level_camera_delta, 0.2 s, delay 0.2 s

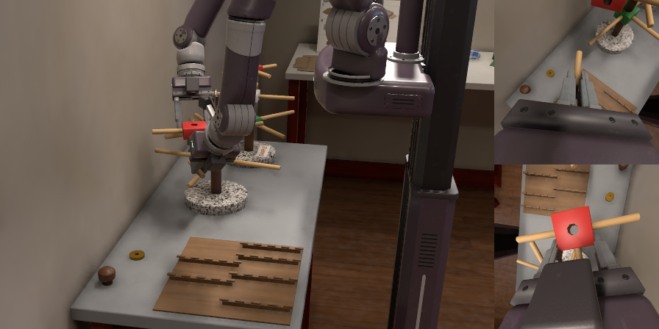R -125 507 1476, 7 87 -49, -99 0 -14, 57. L -97 526 1275, -35 70 62, 92 15 36, 11. Base. Camera 763, 0 38 93, 100 -1 0

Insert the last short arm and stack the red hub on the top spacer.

R499500500500500500490 L494457560499526503489 B500500500
